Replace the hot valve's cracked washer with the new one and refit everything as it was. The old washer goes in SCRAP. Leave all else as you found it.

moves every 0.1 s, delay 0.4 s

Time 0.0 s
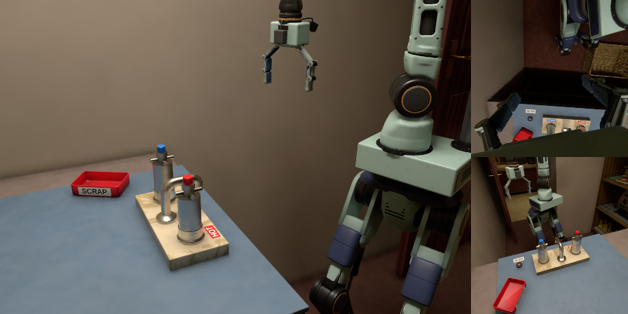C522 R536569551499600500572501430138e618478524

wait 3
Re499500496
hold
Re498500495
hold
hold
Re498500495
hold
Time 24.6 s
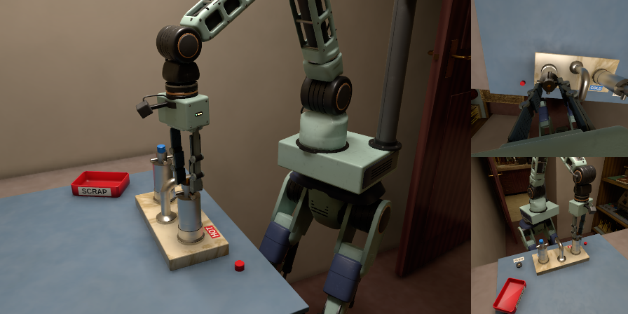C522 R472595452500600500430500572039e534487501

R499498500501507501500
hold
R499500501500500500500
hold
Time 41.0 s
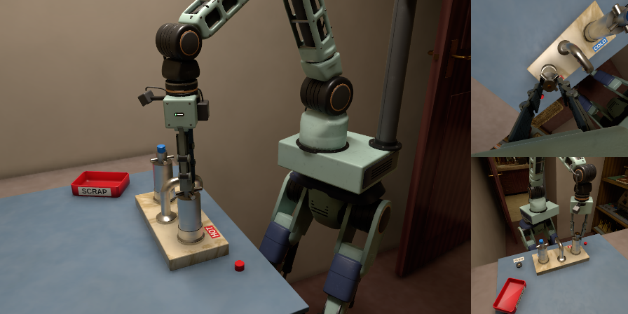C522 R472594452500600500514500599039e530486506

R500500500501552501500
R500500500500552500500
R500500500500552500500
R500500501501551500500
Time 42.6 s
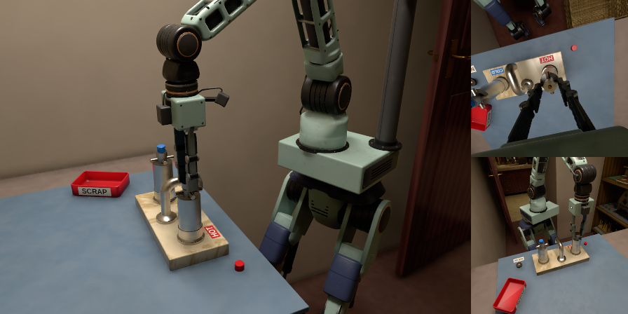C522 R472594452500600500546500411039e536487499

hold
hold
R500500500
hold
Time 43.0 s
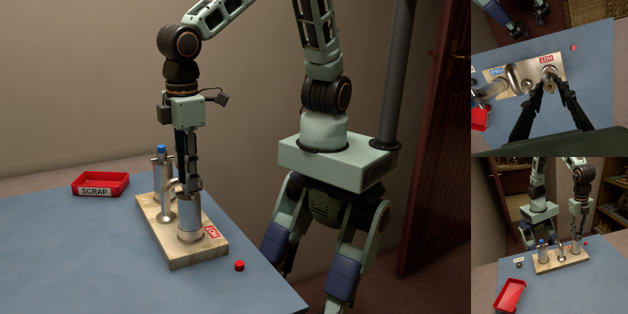C522 R472594452500600500546500411033e536486499

hold
R500500500500497500500
R500500500500477500500
R500499500500456500500
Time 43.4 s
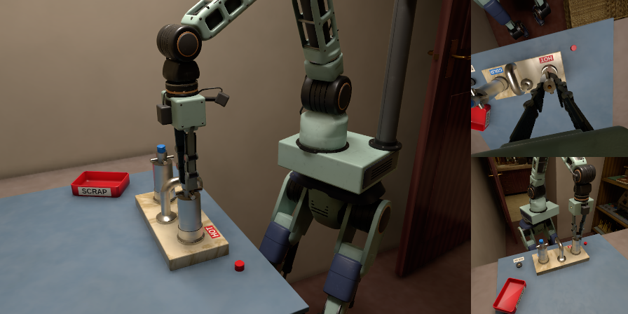C522 R472594452500600499547499412026e536486499

R500499500500447500500
R500499500500445500500
R500499500500445499500
R500498500499445499500
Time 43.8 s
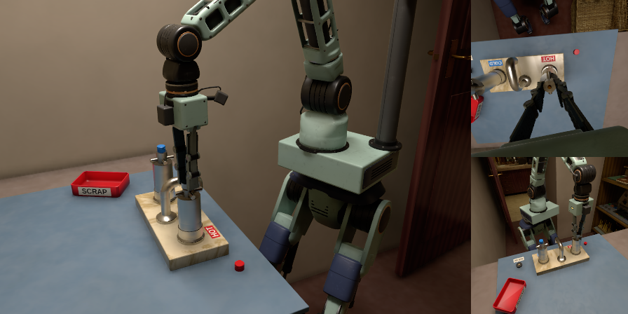C522 R472594452500600500566500425026e535486500

R500498500499444499500
R500498500499445499500e498500503
R500498500499445499500
R500497500500450499500
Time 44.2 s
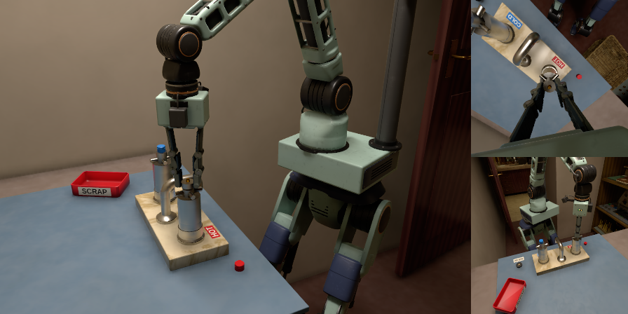C522 R472594452500600500600500499026e533486502

R500497500500468499500
R500497500500489499500
hold
hold
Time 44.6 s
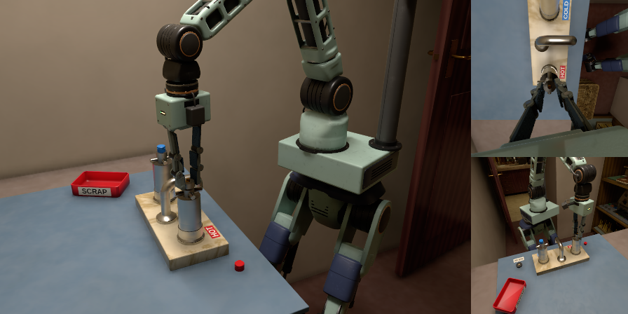C522 R472594452500600500568500573026e532486504

R500497500500479499500
R500497500500457499500
R500497500499450499500
R500497500499449499500
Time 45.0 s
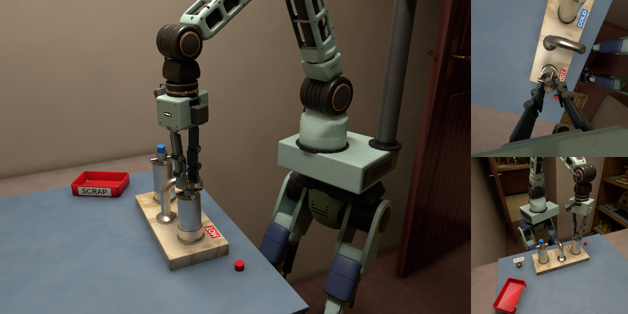C522 R472594452500600500554500584026e531486504

R500497500500448500500
R500497500499451500500
R501501501500463499500
R501502501500477499500e488502511
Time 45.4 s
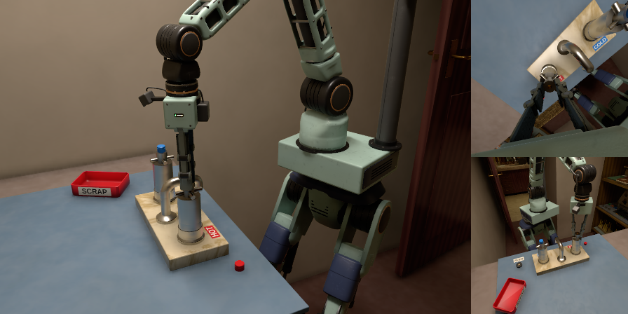C522 R472594452500600500496500600026e530486506

R501501500500484500500e479505522
R500500501500485500500e474508527
R500500500499485499500e472510527
R500500499499484499500e471513527
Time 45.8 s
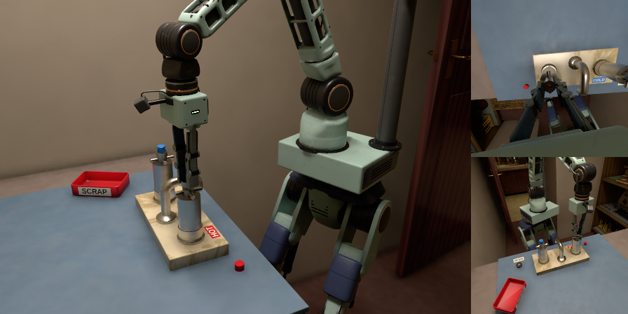C522 R472593452500600500441500581026e528486508

R500499499499487500500e476513523
hold
hold
hold
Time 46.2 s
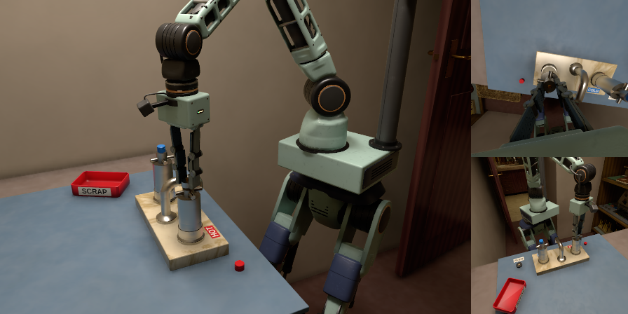C522 R472594452500600500421500562026e518489518

hold
R500489500e500499504
R500479498500501500500e501498504
R501480486500508500500e499501493
R502488470500515500500
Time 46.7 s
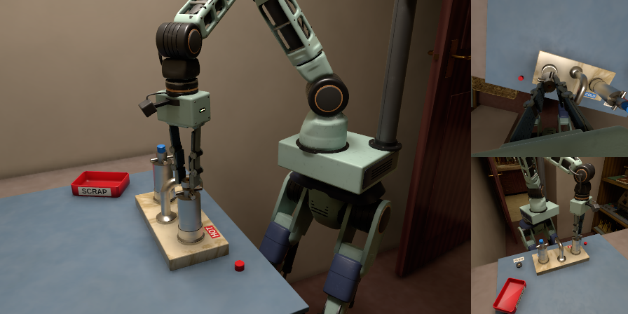C522 R472594452500600500416500555026e512493524

R502503458501519500500
R503518453501520500500
R503532453500519501500
R503540460499519501500
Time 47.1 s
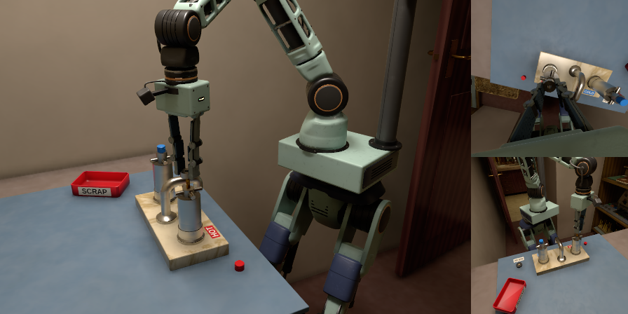C522 R473587449500600500419500559026e512492524

R502546469499520501500
R501550477499519501500
R501554484499519501500
R500554491499518501500
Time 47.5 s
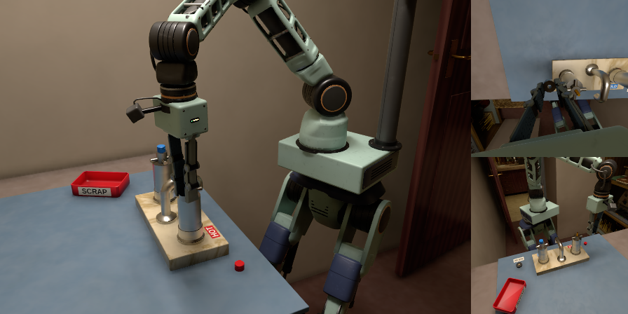C522 R474593430500600502440499580026e505500508

R500550496499513500500
R500543499499507500500
R500529501
R500516501
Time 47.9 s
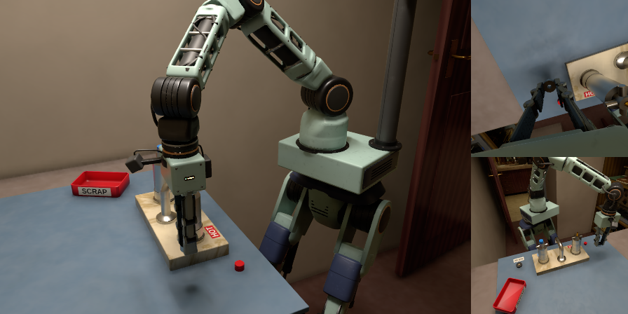C522 R475612420500600501462499593026e500510495

R501507500
hold
hold
R500502501500500500513
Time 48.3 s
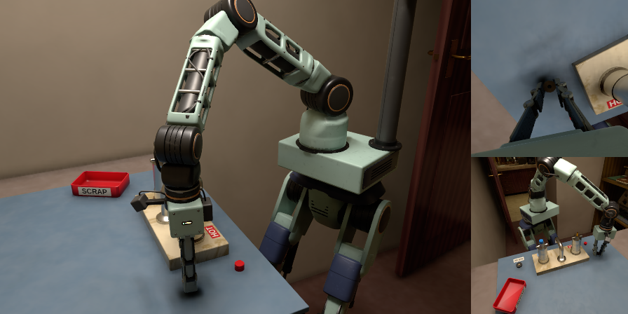C522 R475634418500600500478500598026e496518489

hold
hold
hold
R500494499500502500500
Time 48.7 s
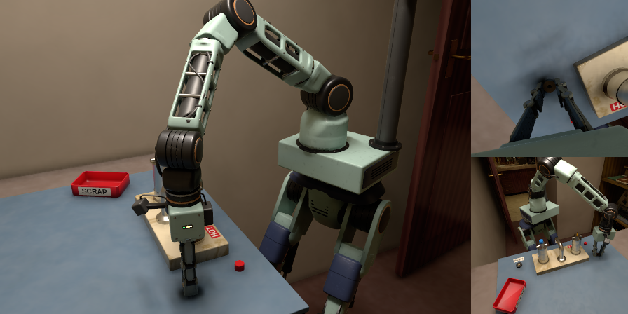C522 R475635418500600500478500598026e496518489

R500481500500504500500
R500466501500508500512
R499456504500515500500
R499451507501519500500
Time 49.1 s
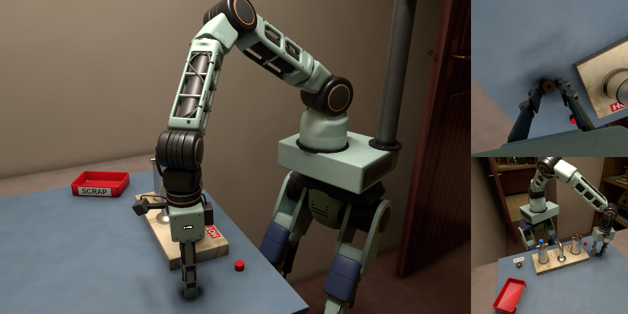C522 R475635418500600500478500598039e496518489

R499452512501519500500
R499454516500519500500
R499455522500519499500
R499458527501519499500
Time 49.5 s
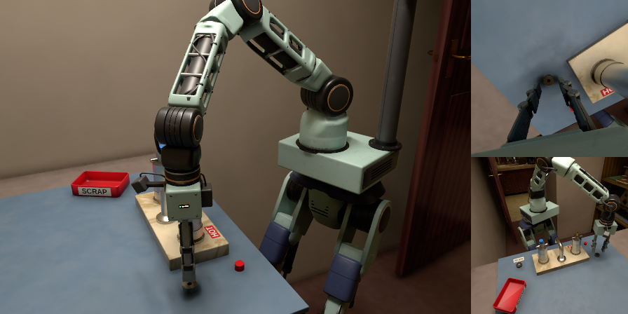C522 R475622419500600499492500600049e500511492

R498463532501519500500
R497470538501519500500
R497476543500519499500
R498486540500519499500
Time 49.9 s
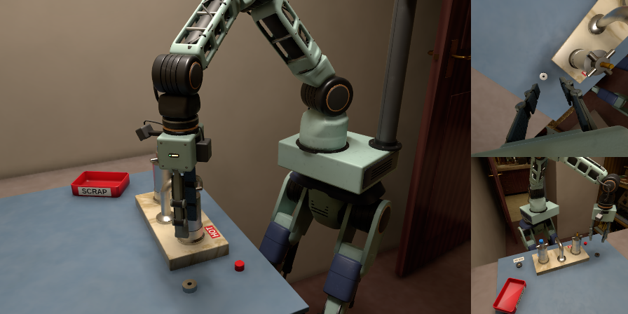C522 R474601426500600499521501598051e509499500

R499498531501519500500
R499504519502527500500
R499503509501540499500e503498500
R499501502501549500500e502499497
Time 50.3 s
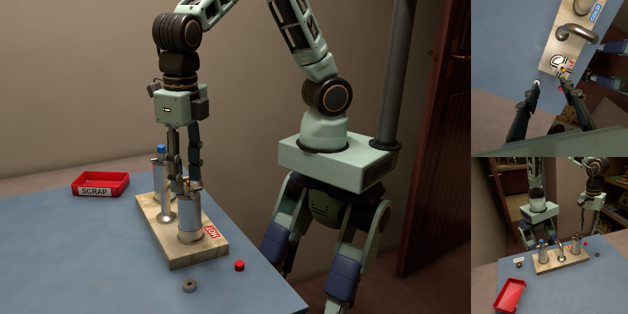C522 R473587442500600499549501587051e520489511

R499500500501552500500
R500500499501553500500
R500500500501552500500
R500500500500541500500
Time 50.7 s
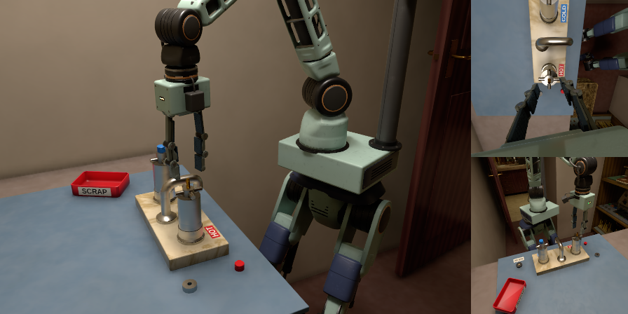C522 R473587452500600500581500558051e526486515

R500500499500519500500
hold
R500500500500500500500
hold
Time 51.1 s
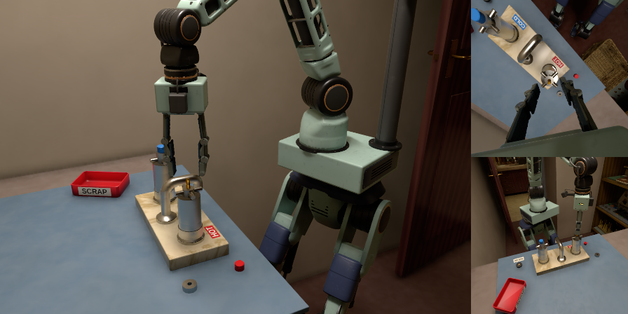C522 R472587452500600500598500483051e527486512

R500507500
R500521500
R500528500
R500526500
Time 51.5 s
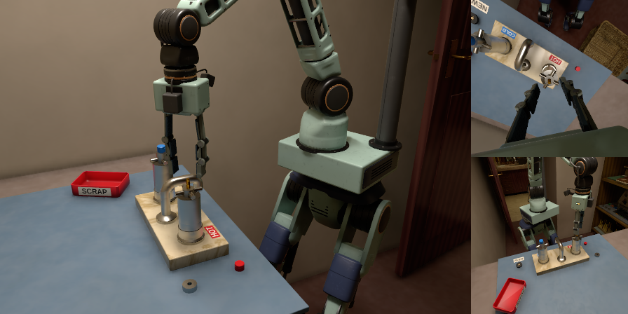C522 R472587452500600500594500466051e528486511

R501518500
R501508500
R500501500
hold
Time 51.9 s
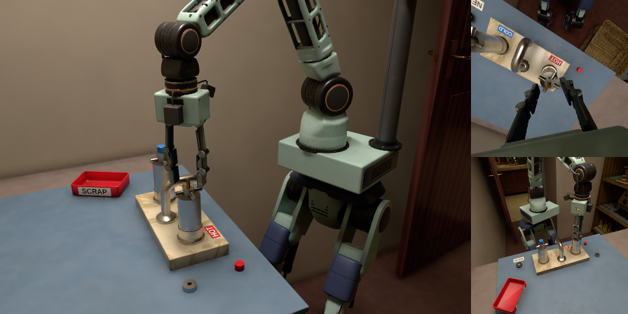C522 R472595452501600500594499466051e525487510

R500500500500500500491
hold
hold
hold
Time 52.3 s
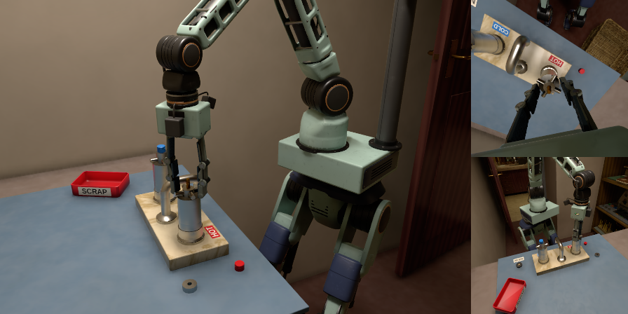C522 R473599452500600500594500466051e524488509

R500500500500500500460
R500500500500500500460
R501500500500500500461
hold
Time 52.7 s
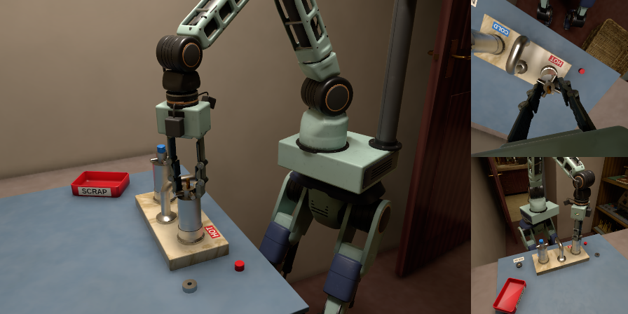C522 R473599452500600500594499466042e524488509

hold
hold
hold
hold
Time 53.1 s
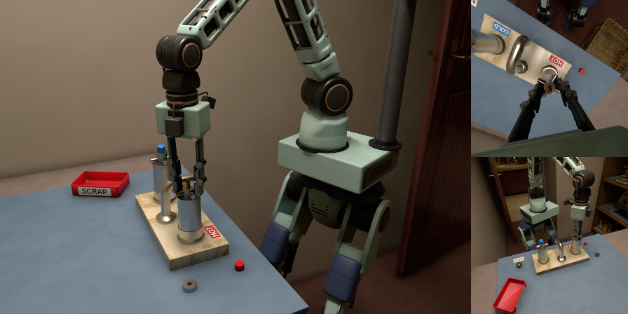C522 R472599452500600500594500466037e524488509

R500496500
R500491500
R500483500
R500474500
R500469500
R500471500
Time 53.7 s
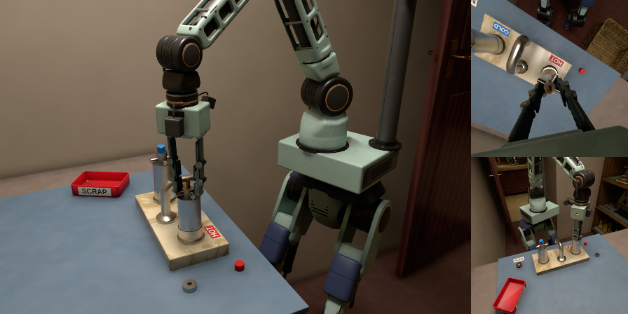C522 R472599452500600500594500466036e524488509

R500472500
hold
hold
hold
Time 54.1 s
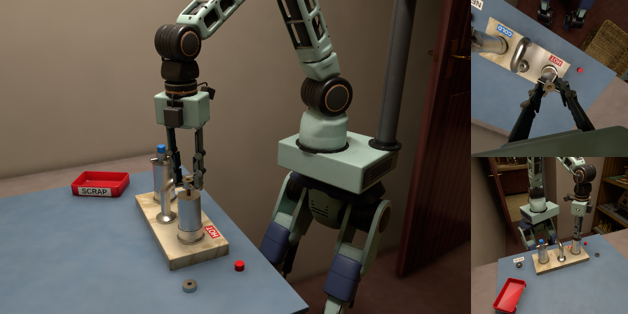C522 R472593452501600500594499466036e526487511

R501509500
hold
R497501495500504500500
R493492487500512500500
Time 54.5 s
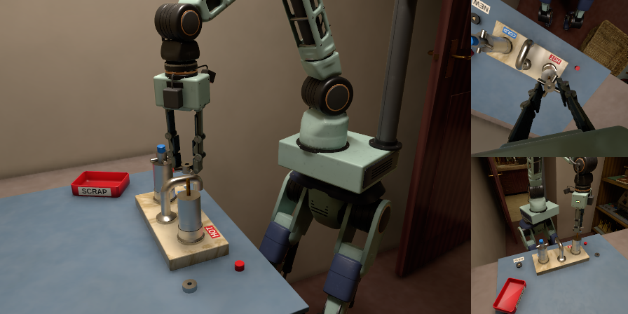C522 R472585452500600500594500466036e529485512

R488494475501517500500
R482503463501519500500
R479514456500519500500
R480523457499519501500
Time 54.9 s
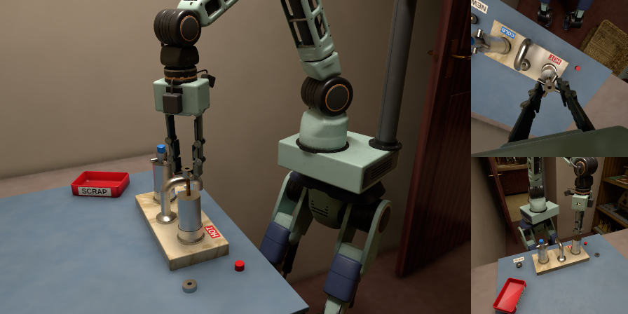C522 R472587451500600500593500464036e528486511

R482531463499519502500
R484537468500519501500e478529472
R487543473499519501500e480529475
R490547479499519501500
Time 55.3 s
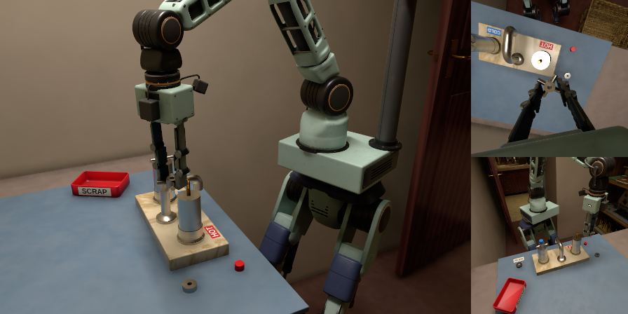C522 R466587439501600501582500443036e518493500

R493549485499520501500
R496550491499519501500
R498548496499515501500
R500542499
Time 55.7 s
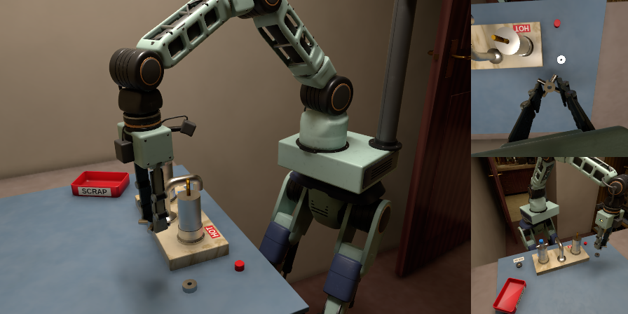C522 R458604422501600501559500419036e509506487

R500530501500502500500
R500519501
R500510500
hold
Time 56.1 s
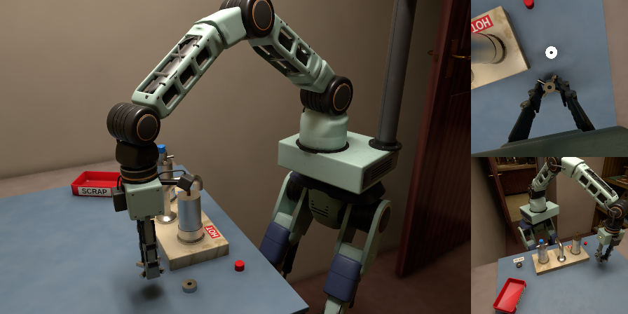C522 R456625417500600500535500406036e505517479

hold
R501503500500500500513
hold
hold
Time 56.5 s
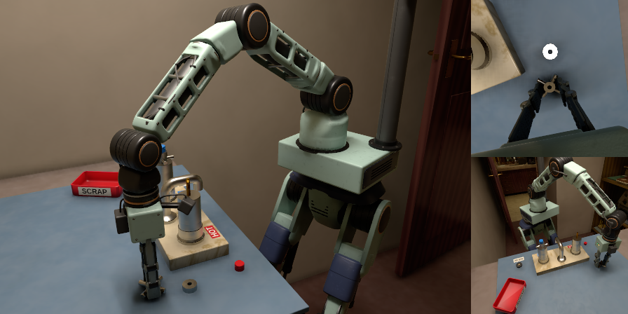C522 R456634417500600500533500406036e503521477

R500500500
R500493500500501500500
R500480500500504500500
R500465502500508500516
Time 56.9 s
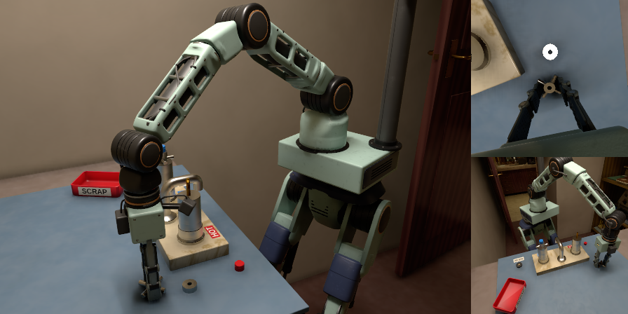C522 R456635417500600500533500406046e503521477

R502455505500513500500
R504451509501517500500
R506451513501519500500
R509454518500518500500
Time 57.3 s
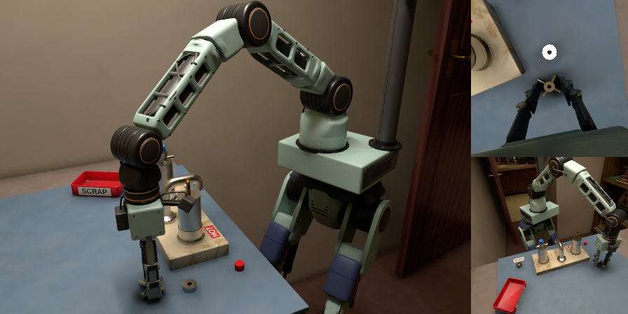C522 R456631417500600500531500405049e504519477

R511457524500518500500
R514460529501518499500
R515466534501518499500
R518472538501518499500
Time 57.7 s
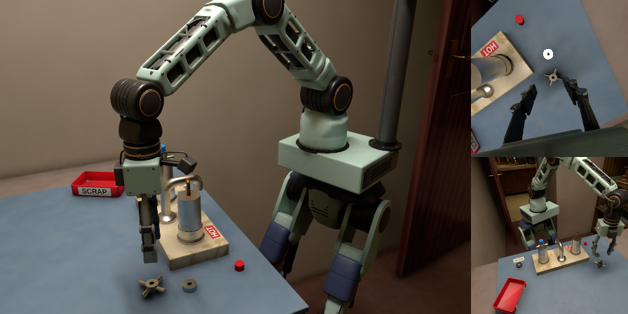C522 R458611420500600500507500400065e511508482

R520478542501518500500
R519487539501518500500
R515496532501518499500
R509502520501514499500
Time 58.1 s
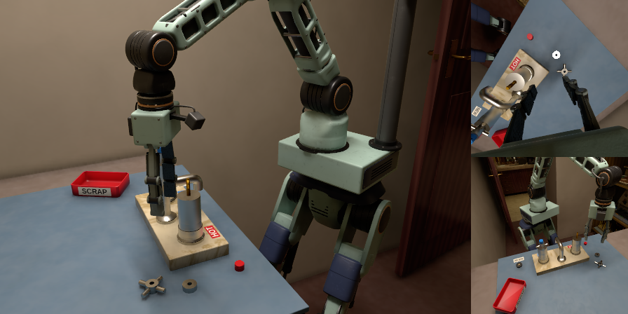C522 R464593433500600499480499402065e522495493

hold
R501501501
hold
R500500500500500500500
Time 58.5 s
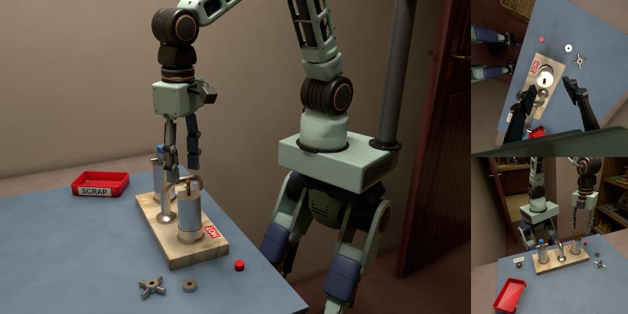C522 R472587450500600499453499412065e533486504

hold
hold
R500512500
R500524500
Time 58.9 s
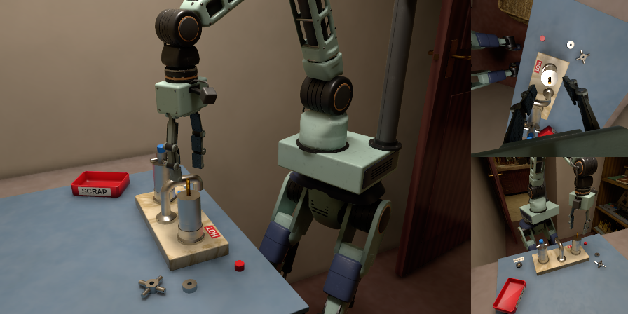C522 R472588452500600500449500414065e534485505

R500534500
R500538500e485507493
R501533500
R500521500
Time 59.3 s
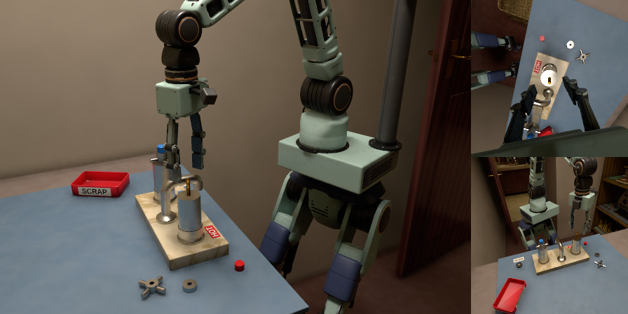C522 R473589452500600500448500414065e534485505

R500509500
hold
hold
R500500500500500500491
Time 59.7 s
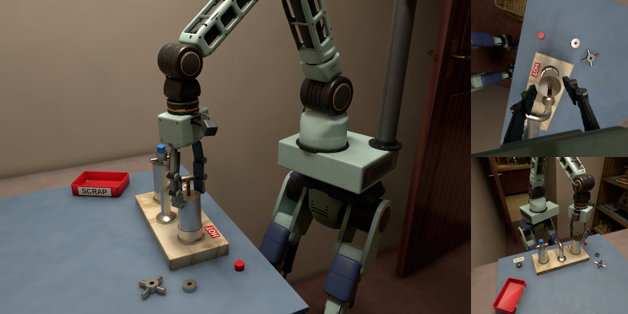C522 R473604452500600500448500414065e528488501

hold
hold
hold
R500500500500500500460
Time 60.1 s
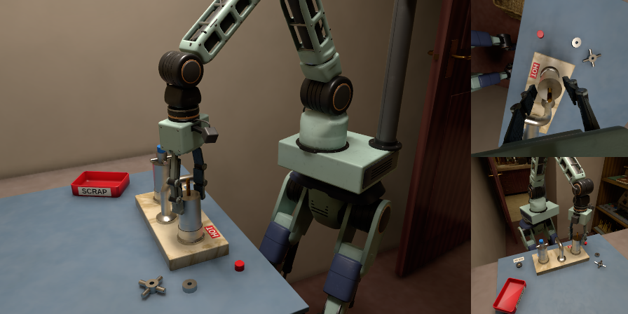C522 R472607452500600500449500414065e527489501

R500500500500500500460
R500500500500500500460
R500500500500500500490
R500500500500500500490
